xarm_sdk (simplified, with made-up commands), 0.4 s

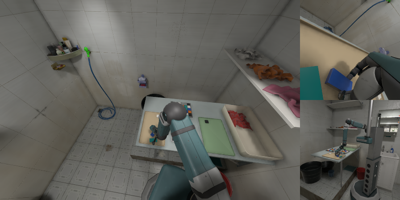R 386 382 880, 22 -8 -97, 40 92 2, 17, tips 15 24 124, 15 70 126, 7 44 66. Base. Camera 8 213 1790, 58 34 -74, 50 -86 0
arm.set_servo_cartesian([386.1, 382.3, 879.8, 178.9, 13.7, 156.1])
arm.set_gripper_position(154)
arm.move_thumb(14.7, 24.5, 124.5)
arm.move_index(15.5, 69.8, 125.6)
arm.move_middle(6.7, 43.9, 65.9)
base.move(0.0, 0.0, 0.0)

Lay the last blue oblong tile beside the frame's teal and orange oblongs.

arm.set_servo_cartesian([387.7, 381.6, 879.5, 178.8, 4.0, 143.0])
arm.set_gripper_position(19)
arm.move_thumb(15.5, 30.2, 123.6)
arm.move_index(16.1, 63.7, 124.6)
arm.move_middle(6.7, 43.9, 66.2)
